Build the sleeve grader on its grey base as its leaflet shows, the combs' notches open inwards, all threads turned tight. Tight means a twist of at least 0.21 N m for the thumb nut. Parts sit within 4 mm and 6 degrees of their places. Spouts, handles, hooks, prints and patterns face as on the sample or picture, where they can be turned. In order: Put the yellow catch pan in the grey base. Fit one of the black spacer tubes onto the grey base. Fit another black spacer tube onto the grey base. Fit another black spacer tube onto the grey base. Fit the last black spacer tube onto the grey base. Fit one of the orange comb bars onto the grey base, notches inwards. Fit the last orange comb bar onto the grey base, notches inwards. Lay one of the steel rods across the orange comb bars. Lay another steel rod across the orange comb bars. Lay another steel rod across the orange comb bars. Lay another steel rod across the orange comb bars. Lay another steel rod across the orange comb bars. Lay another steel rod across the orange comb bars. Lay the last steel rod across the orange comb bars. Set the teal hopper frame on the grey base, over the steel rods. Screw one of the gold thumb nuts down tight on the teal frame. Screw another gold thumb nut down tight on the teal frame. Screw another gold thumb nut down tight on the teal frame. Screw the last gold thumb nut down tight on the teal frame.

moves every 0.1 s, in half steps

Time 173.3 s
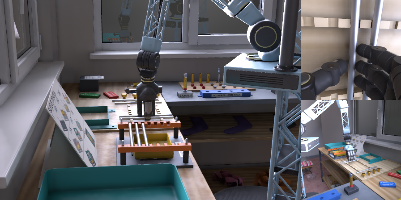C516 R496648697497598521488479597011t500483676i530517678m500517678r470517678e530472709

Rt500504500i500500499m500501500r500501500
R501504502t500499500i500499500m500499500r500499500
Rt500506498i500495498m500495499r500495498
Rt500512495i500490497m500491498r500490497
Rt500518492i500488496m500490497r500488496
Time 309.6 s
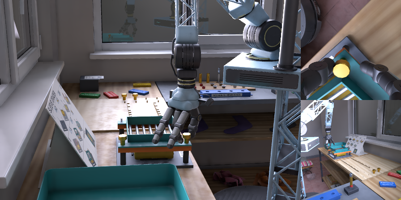C516 R532627582500600501437501423042t500461677i530624657m500526678r470625657e539471658

R550500544t500514498m500501500e525468514
R523498562t500508499e514474529
R486498540t500501500
R463502530
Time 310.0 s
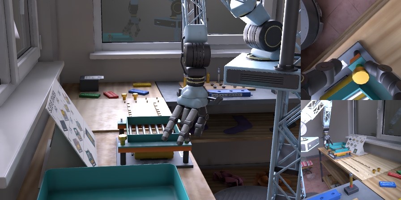C516 R539627588500600499437499422037t500473676i530624657m500533679r470625657e542467661

R449502534t500498500m500492498
R450502505m500487498
R454502467m500486497
R483500448t500499500m500496499
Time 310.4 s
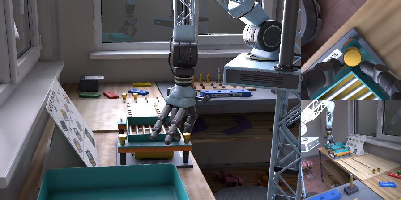C516 R528627589500600500436500423030t500471676i530624657m500525678r470625657e538470663

R515500457m500501500
R535498458m500503501
R535500453t500505499m500503501
R521500487t500511499
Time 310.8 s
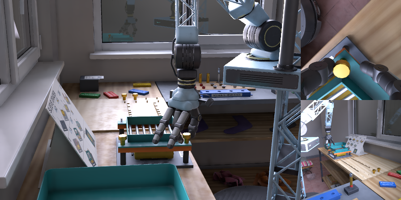C516 R531627583500600501437501423042t500461677i530624657m500526678r470625657e539471658

R503500533498494501500t500514498e501488523
R495498545498462501500t500513497e483496544
R495500524498426501500t500510497
R499502503500406500500t500502499
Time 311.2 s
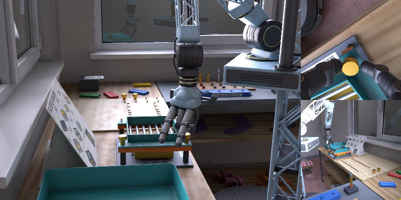C516 R533627587499600500458500409030t500474675i530624657m500527678r470625657e537471663

R499500498502408499500
R497498499500440500500t500499500
R497500499500474500500t500499501
R502500499t500499501
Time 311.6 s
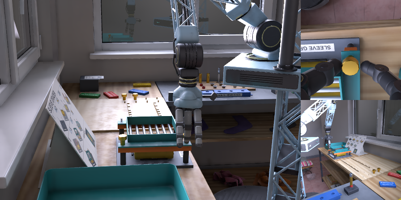C516 R532627587499600500501500400031t500473675i530624657m500527678r470625657e532474667

Rt500499501
hold
Rm500497500
Rm500495500
hold
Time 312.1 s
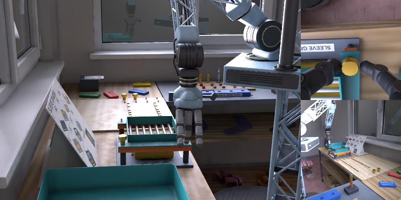C516 R532627587499600500501500400031t500471676i530624657m500526678r470625657e532474667

Rm500495500
Rt500502500m500499500
Rt500510497i500497503m500486495r500496503
Rt500519493i500494505m500473488r500493506
Rt500525490i500493506m500464482r500493506
